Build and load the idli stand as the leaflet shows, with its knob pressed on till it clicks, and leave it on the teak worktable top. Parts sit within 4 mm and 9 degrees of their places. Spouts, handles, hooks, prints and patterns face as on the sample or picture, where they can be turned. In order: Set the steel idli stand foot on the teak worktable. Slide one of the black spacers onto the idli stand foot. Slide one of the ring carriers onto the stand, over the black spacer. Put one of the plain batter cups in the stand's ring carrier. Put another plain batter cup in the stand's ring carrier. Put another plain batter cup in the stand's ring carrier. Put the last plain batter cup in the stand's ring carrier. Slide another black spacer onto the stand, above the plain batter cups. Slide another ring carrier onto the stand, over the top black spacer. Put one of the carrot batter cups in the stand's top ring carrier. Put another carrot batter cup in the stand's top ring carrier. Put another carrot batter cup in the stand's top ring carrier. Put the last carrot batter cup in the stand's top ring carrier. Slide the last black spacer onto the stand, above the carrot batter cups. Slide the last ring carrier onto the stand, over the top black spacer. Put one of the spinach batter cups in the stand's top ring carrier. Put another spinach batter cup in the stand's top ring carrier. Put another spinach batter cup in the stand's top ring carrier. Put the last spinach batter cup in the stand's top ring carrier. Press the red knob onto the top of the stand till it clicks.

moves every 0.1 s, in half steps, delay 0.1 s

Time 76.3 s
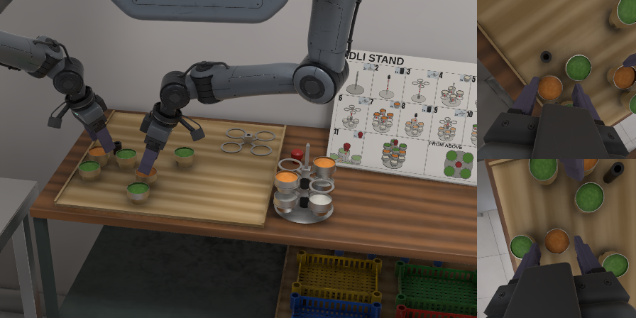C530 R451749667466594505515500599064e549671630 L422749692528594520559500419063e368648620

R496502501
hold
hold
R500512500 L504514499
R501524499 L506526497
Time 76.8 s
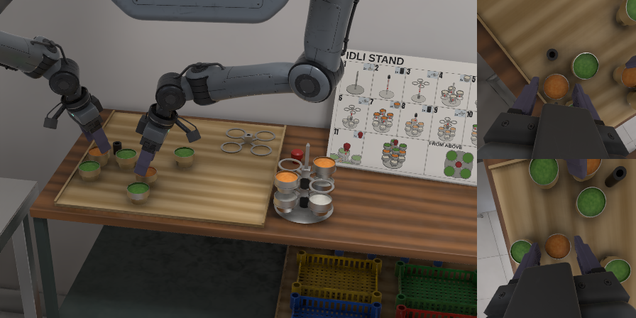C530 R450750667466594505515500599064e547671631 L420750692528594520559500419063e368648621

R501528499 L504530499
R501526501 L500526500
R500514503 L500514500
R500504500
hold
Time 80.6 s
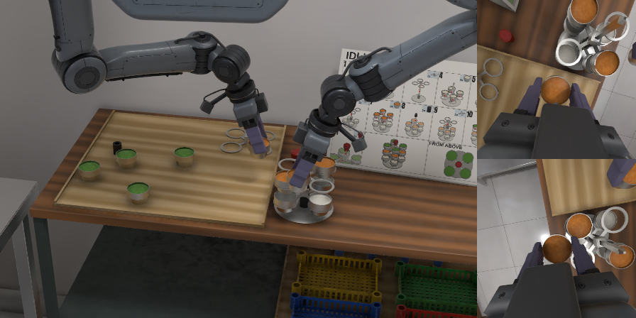C530 R542731627467594505515500599053e627624604 L524732663534594499495500400052e423671637

R550508554 L577504478500514500500
R539512534 L555508485500510500500
R527512513 L533508490499506499500
R513506504
hold
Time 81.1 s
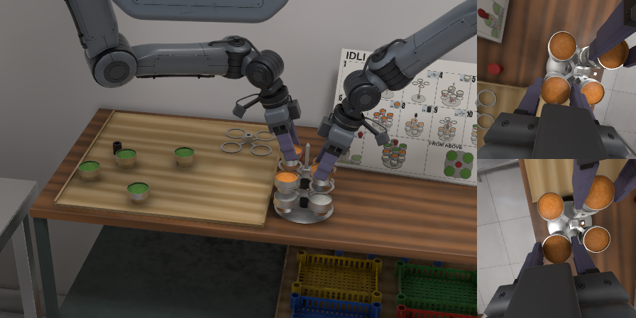C530 R553733636467594505515500599053e630618609 L540734658534594495485500401052e439669641

L499500501
hold
R500506497 L501504501
R503518497 L501514501
R501526499 L501522501501500501500
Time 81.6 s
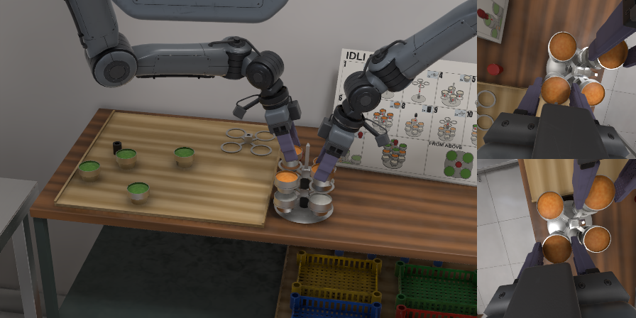C530 R553734636467594505515500599053e630618608 L540735659534594495485500401052e439669641

R501528499 L500524500
R500524500 L500520500
R500518500 L499516501
R500510500 L500508500
L500502500
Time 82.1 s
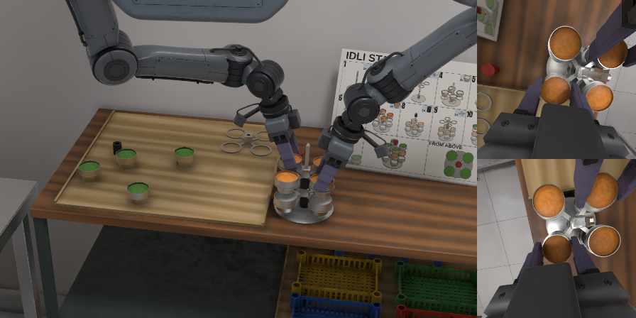C530 R554741636467594505515500599053e628623608 L540740659533594495485500401052e440668643

hold
hold
R500502500500500500511 L500502500500500500511
hold
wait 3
R500500500
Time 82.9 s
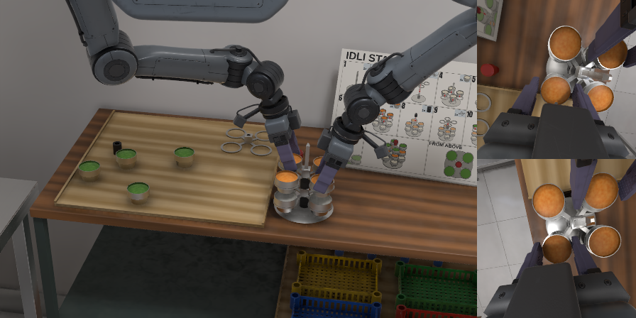C530 R554741636467594505515500599063e628624607 L540741659533594495485500401063e440669643

R500488500 L499488501
R500472500 L499468501
R500452511500500503500 L483458505499498499500
R501432527501500504500 L455458516499496496500e458508491
R495426547500500506500 L426468530500496494500
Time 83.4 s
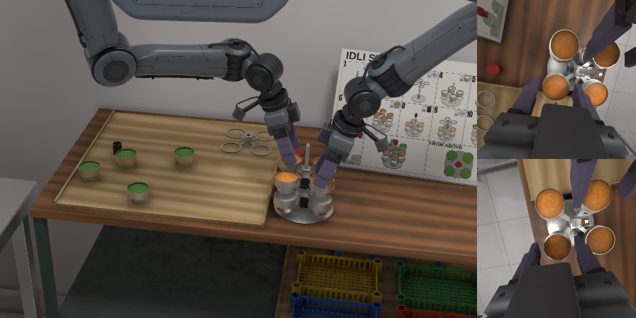C530 R553737636466594505515500599064e630619608 L540736659534594495485500401063e438669641

R491432565501500507500 L409484539499494493500
R485446579501500507500 L401498538499494493500
R476462585500498508500 L401506538499494493500
R466482589500500508500 L401512538499494493500
R459504587500500508500 L401516538499494493500
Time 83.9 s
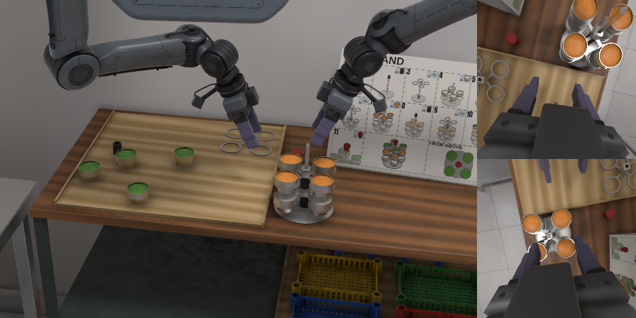C530 R551718655460591506515500599064e632615614 L515731669540592497491500400063e417670639

R452524583501500510500 L403518539500494492500
R451536579501500507500 L403522539500492492500
R451542573501500507500 L403524539500492492500
R451544573501500507500e449562548 L403524539500494492500
R452544574501500507500 L402522540500494492500
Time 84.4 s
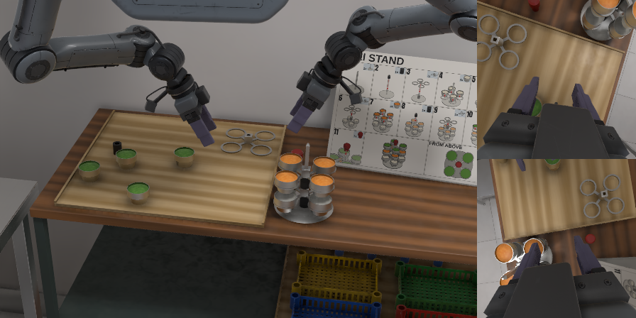C530 R538725678453588507515500599064e621635624 L488736680547588499498500400063e395665636

R452542577501500507500 L402520540499492493500
R452542574501500507500 L403520539500492494500
R455544574503500506500 L403520539501494493500
R454544573503500506500 L403520539501494493500
R452544574501500507500 L402520540501494493500
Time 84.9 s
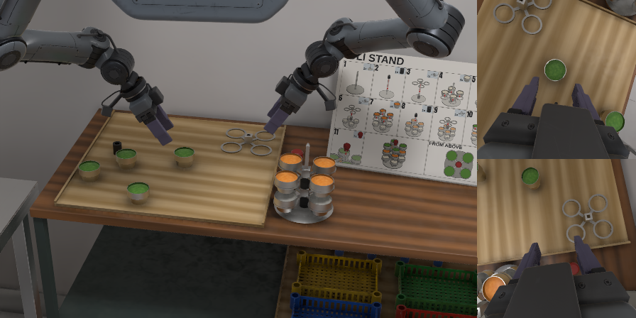C530 R526737699447584508515500599064e604649639 L461742691553585502504500400063e382657634

R455542574501502507500 L405520540500494492500
R457542573500502506500 L406522539500494492500
R464536563501500504500 L419522532500494494500
R474524548501500504500 L437520525500494497500
R490516527 L466514514
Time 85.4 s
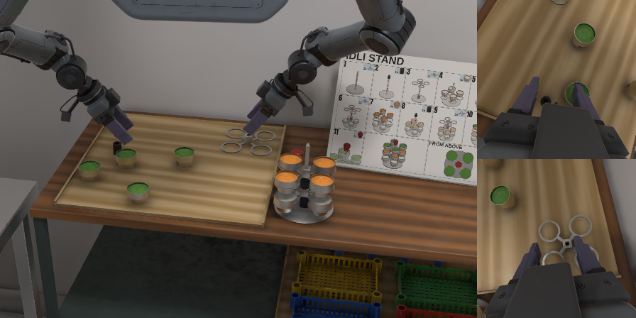C530 R513748718441581508515500599064e583654655 L435748702559581506509500400063e376653638

R497508511 L489508506
L499502501500500500500
R501500499 L501500499
hold
R501500499500500500472 L500500500500500500472
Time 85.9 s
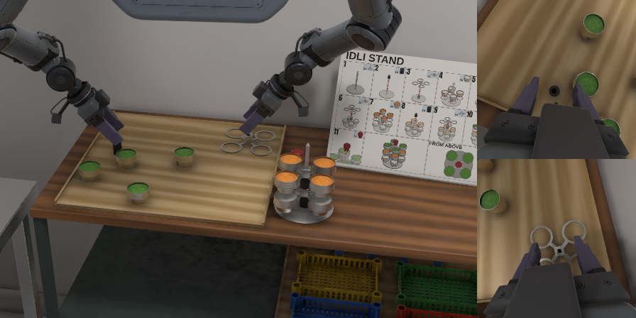C530 R512750722441580509515500599064e579654659 L431750704560580507511500401063e377652640

hold
hold
hold
hold
hold
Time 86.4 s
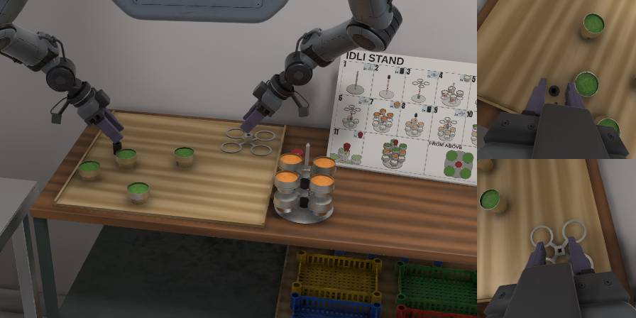C530 R512750722441580509515500599037e579654659 L431750704560580507511500401035e377652640

hold
hold
R501508501 L500508500
R501522501 L500522500
R501530501 L503532500
R500532500501502501500 L501534499
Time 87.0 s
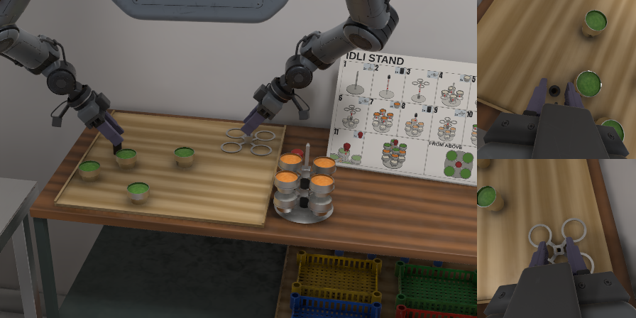C530 R512753722441580509515500599036e577654660 L431753704560580507511500401035e378653641

R500530500 L501530499
R500524497 L500524500
R500514503 L499516501
R501506501
R500502500 L500502500
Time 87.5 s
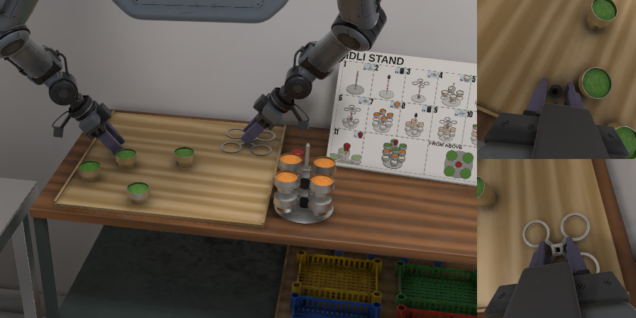C530 R512760722440580510516500599036e571655662 L431759704560580506511500401035e382655644

hold
hold
R500500500500500500479 L500500500500500500482
R500500500
hold
hold
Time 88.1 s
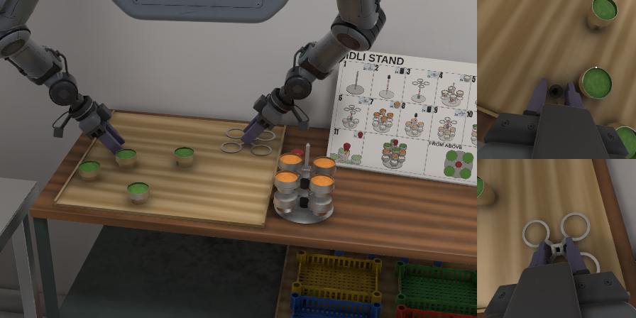C530 R512760722440580510516500599035e571655662 L431760704560580507511500401035e383655644

hold
hold
R500500500500500500493
hold
R500492500 L500488500500500500495
R500478500500500500504 L504470499
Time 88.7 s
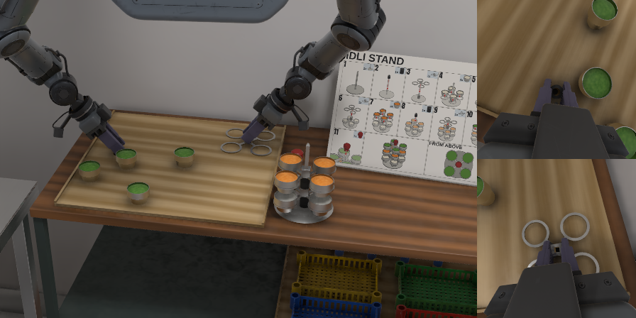C530 R512760722440580510516500599020e571655662 L431760704560580506511500401021e383655644

R506462492 L520454492
R516448476 L548442481
R530444456 L572442468
R539448442 L587450463
R543454435 L592458460
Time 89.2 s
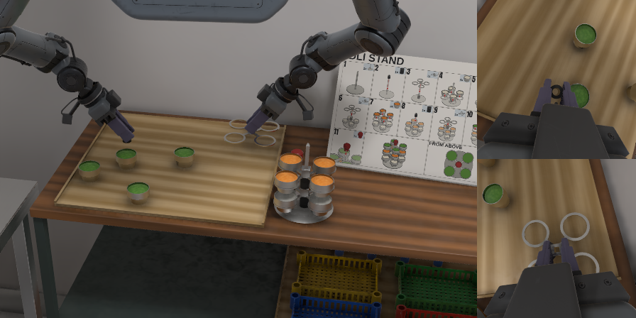C530 R516749717441580510516500599020e585655653 L441747700559580506511500401021e377654636

R546458435 L597464459e516518468
R550460437 L597466456e524522471
R554460438 L597468456
R557460444 L597472456
R560462447 L598474454
